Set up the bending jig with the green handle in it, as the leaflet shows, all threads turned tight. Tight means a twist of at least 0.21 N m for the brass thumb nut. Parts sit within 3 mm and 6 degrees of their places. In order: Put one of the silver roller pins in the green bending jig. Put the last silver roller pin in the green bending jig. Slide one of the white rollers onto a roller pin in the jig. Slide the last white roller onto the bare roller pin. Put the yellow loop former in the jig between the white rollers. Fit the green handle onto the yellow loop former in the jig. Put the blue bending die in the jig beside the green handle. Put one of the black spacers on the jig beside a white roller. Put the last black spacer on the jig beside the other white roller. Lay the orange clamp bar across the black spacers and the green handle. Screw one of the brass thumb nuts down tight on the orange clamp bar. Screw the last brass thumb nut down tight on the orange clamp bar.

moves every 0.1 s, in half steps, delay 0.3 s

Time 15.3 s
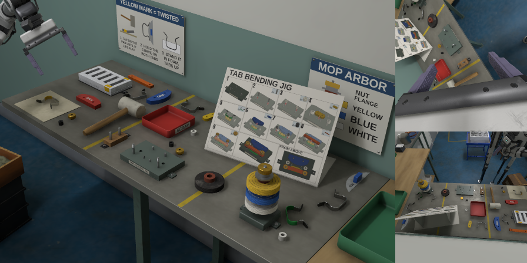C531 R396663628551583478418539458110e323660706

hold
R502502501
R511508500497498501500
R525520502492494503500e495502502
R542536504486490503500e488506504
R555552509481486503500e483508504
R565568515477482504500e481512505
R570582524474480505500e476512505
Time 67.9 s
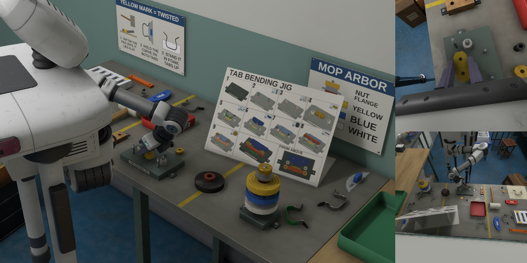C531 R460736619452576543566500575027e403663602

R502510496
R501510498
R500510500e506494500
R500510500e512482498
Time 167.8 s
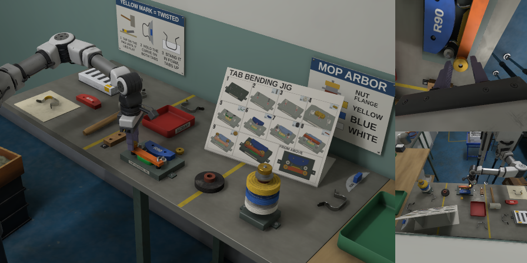C531 R451735626500600500499500400039e384672687

hold
hold
R500500500500500500492
hold
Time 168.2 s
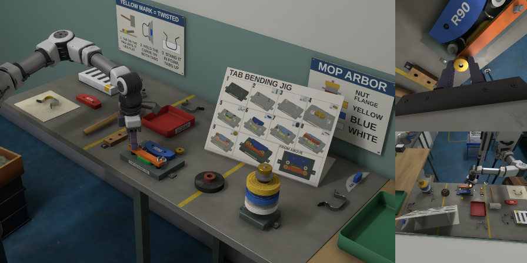C531 R450735626500600500527500404029e384671687

hold
R500500500500528500500e502512501
R500500500500558500500
R501500498500586500500
R501500498500600500500
R501500498500606500500
R501500498500608500500
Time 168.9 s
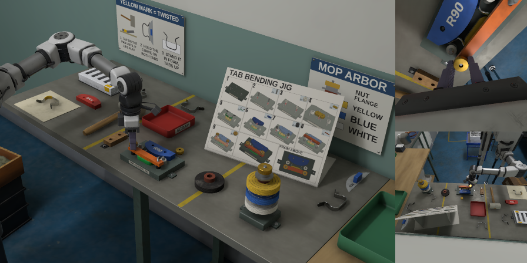C531 R450735626500600500502500400029e384673687

R501500498501608498500
R499500497501608498500
R499500497501608498500
R499500497500610500500
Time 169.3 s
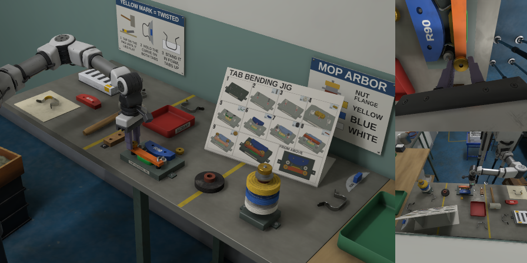C531 R450735626500600500435500424029e384676687

R500500496500610500500
R500500496500608500500
R499500497500608500500
R497500497500608500500
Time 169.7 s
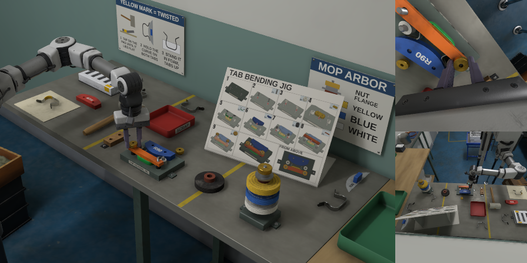C531 R451736626500600500401500488029e384678687

R497500497501610498500
R497500497498608499500e499516502
R497500497498596499500
R497500497500580500500
